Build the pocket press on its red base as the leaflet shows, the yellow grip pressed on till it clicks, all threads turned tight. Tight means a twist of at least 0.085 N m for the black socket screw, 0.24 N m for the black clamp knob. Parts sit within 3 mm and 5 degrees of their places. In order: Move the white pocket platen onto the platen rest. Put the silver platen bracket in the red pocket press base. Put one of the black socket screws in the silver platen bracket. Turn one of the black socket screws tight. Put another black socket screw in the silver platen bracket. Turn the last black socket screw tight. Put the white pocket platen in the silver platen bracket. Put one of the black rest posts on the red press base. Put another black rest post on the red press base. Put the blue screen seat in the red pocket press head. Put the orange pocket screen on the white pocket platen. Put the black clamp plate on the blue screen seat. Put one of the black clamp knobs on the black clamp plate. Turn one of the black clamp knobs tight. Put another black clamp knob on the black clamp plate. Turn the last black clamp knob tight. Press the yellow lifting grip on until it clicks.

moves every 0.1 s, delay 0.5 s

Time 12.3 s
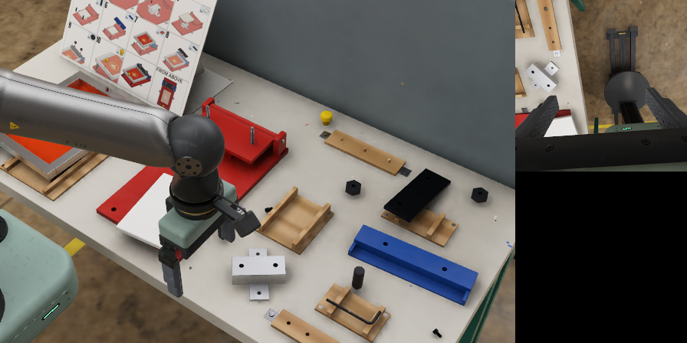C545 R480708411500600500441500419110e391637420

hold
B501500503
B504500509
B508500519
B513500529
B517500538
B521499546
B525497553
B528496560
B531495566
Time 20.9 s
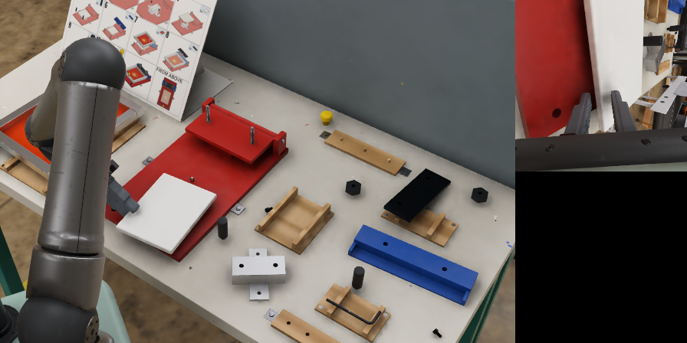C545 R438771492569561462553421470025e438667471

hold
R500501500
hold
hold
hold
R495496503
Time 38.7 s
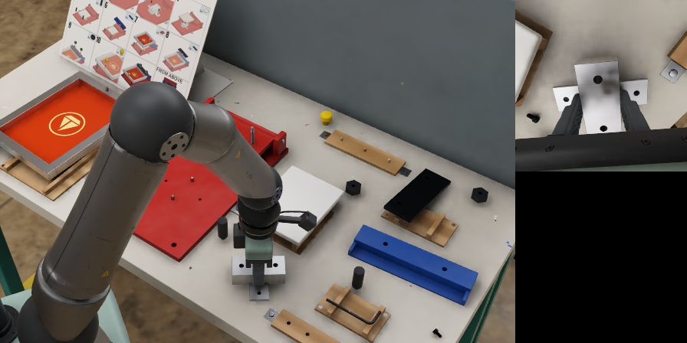C545 R500776459499600500501500400044e468645417

hold
R500492500
R499483502500499500500
R493470510500495500500
R486461521500490500500
R477465533500485500500
R470477541500480500500
R467487546500476500500
R465493547500475500500
R465498547500474501500
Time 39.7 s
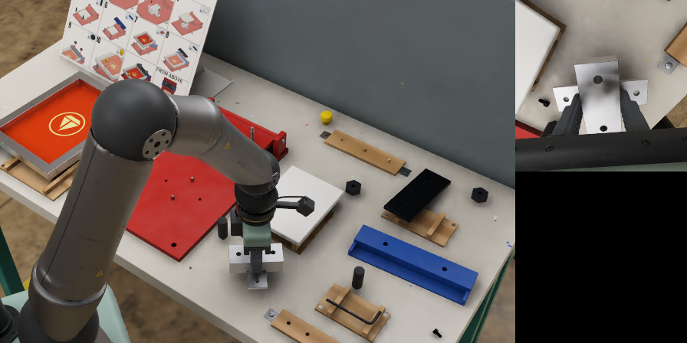C545 R499769461499600500504500400043e462642415

R465501547500474501500
R466503547501476500500e514514527
R466507545501478500500
R472513538501483501500
R478517529500488501500
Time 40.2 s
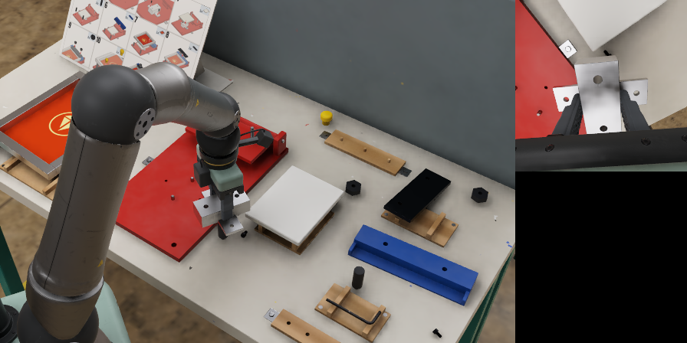C545 R483758483500600499542499409043e456641420

R488517516500493500500
R496513506
R500506500501499500500
hold
R500499499
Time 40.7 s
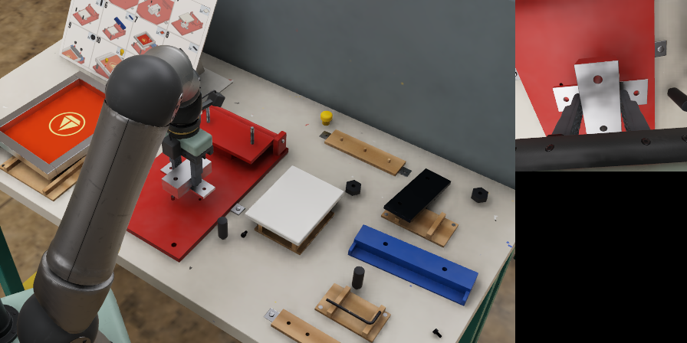C545 R464763509499600499578500437043e463649436

hold
R500499500
R500500500
R500501500
R499503500
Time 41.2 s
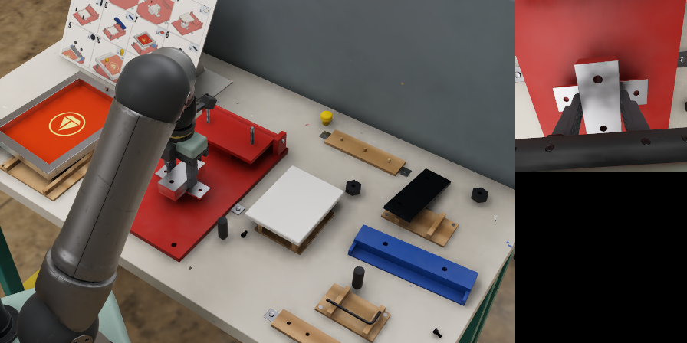C545 R461768512499600500581501441043e465652442

R499505500
R499507500
R499508500
R500507500
R500505500
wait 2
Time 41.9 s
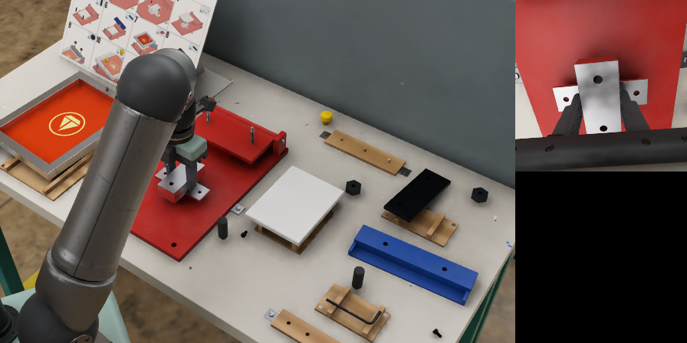C545 R461770512499600499581500441043e465653443

hold
R500500500500500500515
hold
hold
hold
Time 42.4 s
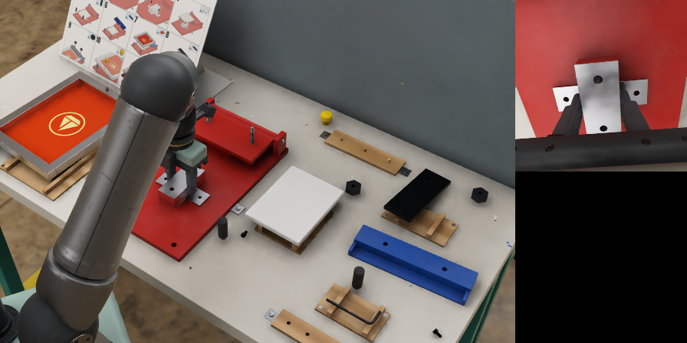C545 R461773512499600499581500441043e466655445

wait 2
R501490500
R503479498
R511466491498496501500
R522458483495492503500
R536463473493489504500
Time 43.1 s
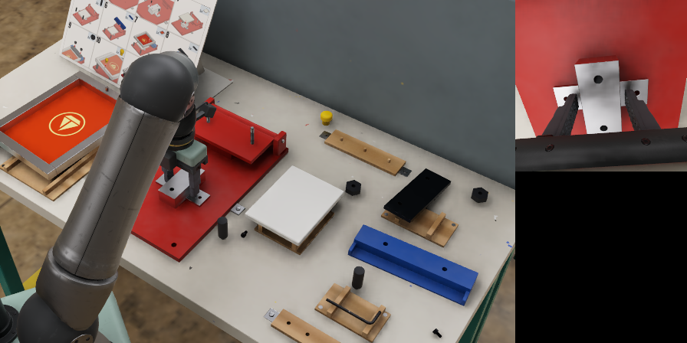C545 R461773512499600499581500441058e466655445

R545473465492487505497
R551484461490485505500e520502479
R552491460489484505495e523507485
R553496460488483504500e522510490
R553498459487481503493
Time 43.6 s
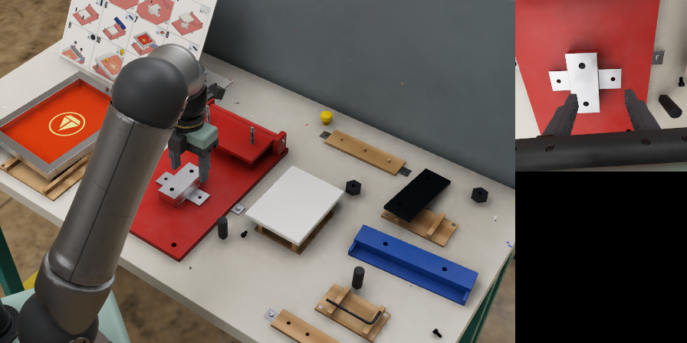C545 R466760508497600496584500446058e465650436

R554499459486481502500
R554500460486480501493
R554499460486480500500
R554499460485480499494
R555499461485480498500
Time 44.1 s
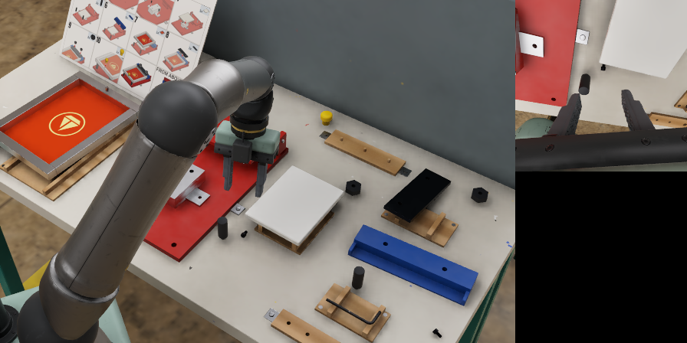C545 R496751485493596474597501476043e474651425

R555499462486480497494e513509495
R556499462487480496500
R556501462488480495500
R555505464488481494500
R555512465489482494500
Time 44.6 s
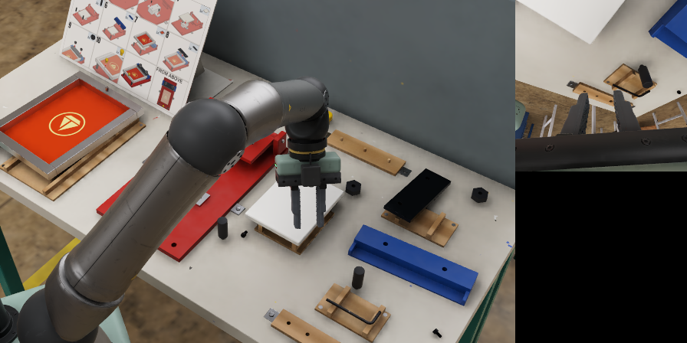C545 R523750465504587451600501509030e484657423

R552521466491484494500e516514492
R547529468492485493497e519518492
R536536476494487494500
R525539485496490496500
R514531492497494497500
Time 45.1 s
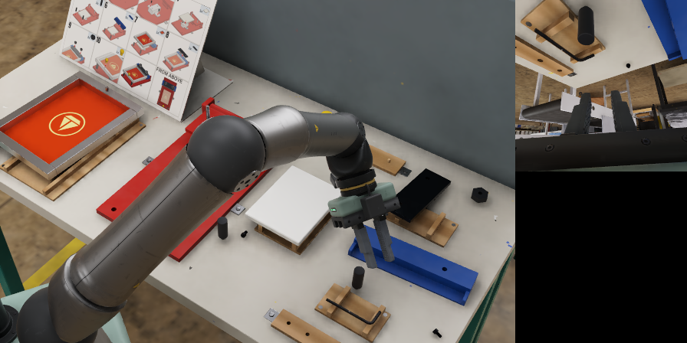C545 R557751442532570437588501547024e490661420

R506521497499497498500
R501510500500498499500
hold
hold
R500500500
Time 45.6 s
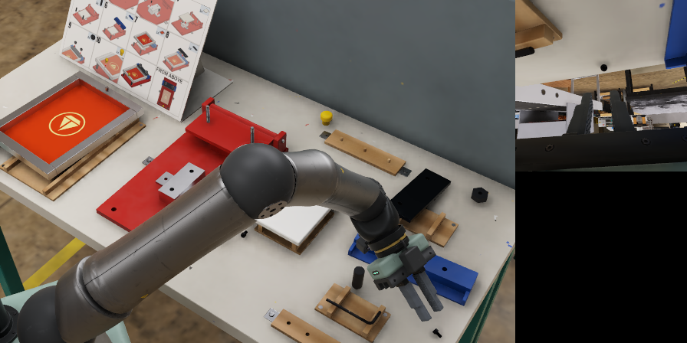C545 R577768428552559438576501565021e499671417

R500501500
R503505499
R505509499500501500500
R505511498
R504510497
R502506497
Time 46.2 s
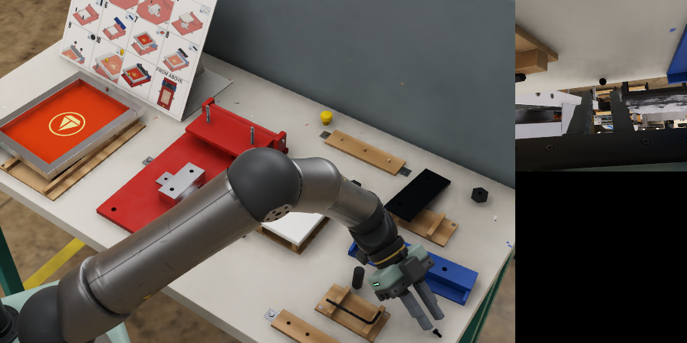C545 R578772427554557439575501566021e501674418

hold
hold
hold
R500500500500500500497
hold
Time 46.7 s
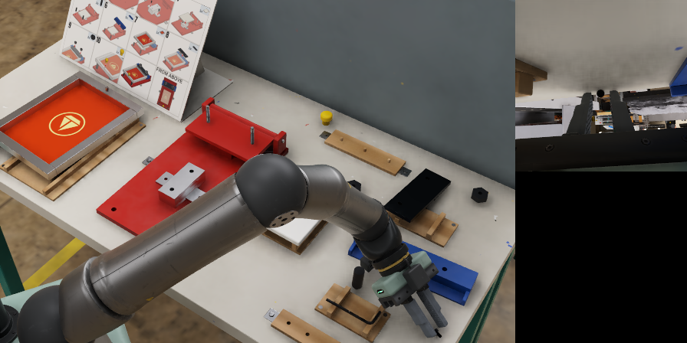C545 R580777426553557438575501566021e504677419

R500500500500500500497
R500500500500500500497
R500500500500500500497
R500500500500500500497
R500500500500500500497
R500500500500500500497
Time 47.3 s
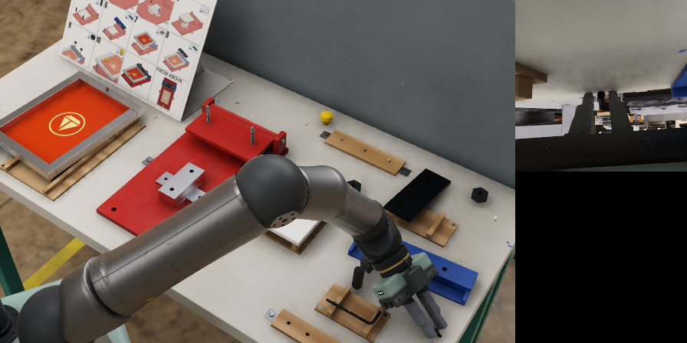C545 R580777426553557438575501566018e504677419

R500500500500500500497
hold
hold
hold
R499491501
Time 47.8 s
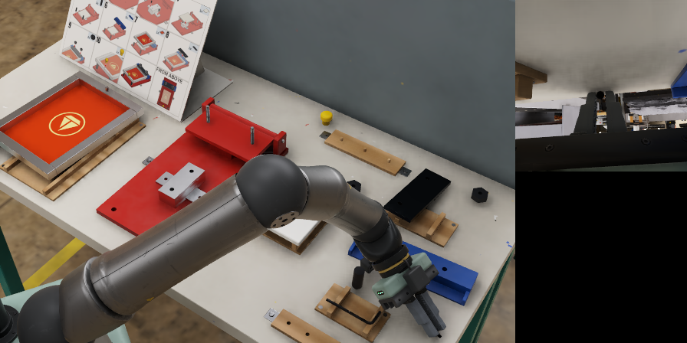C545 R580777426553557438575501566010e504677419

R497481502501502500500
R489471506503511501500e493488498
R479467512505521503500e494491501
R470473517506528504500
R465481521508531504500
R463488523509533503500
R463492523509535502500
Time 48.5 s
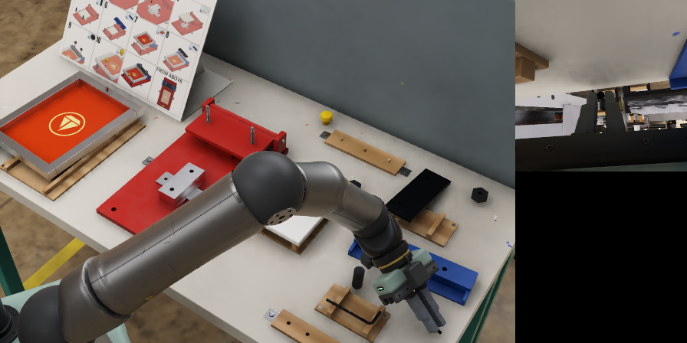C545 R579773426553558438576500565009e502675418

R464497524510537501500
R465499525510537499500e504506499
R466499525510538498500
R467500525510539496500
R468501526510541494500
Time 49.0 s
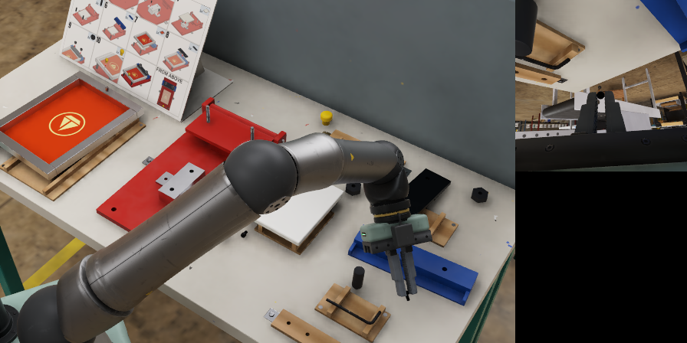C545 R563760436514569429598500519009e500673422

R469502527509542493500
R470502527508543491500
R471502528507544489500
R472501527505545488500e475471488
R473501527503546487500
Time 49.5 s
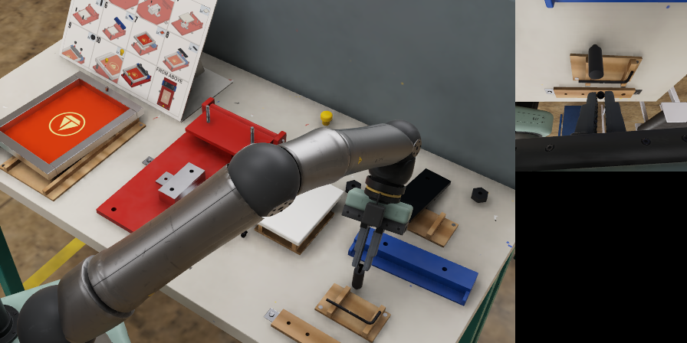C545 R546759448475581446591500458009e501674421

R474501526501546487500
R474501525498546487500
R474501524495547487500
R473500523494548488500
R472500522492547489500
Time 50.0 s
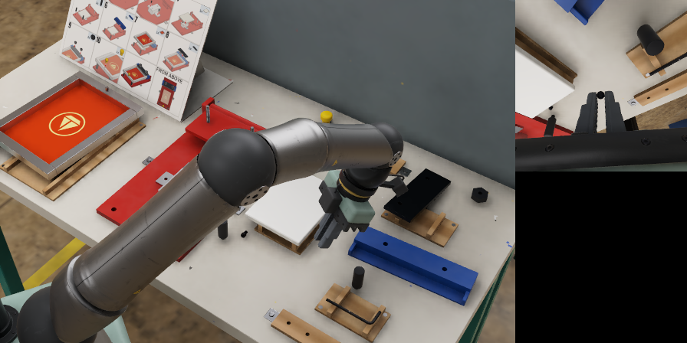C545 R529759463463592486533499406009e492661415

R472500521490545491500
R470500522488546493500
R468500522487547495500
R465501524487546497500e489509531
R463502524487545499500
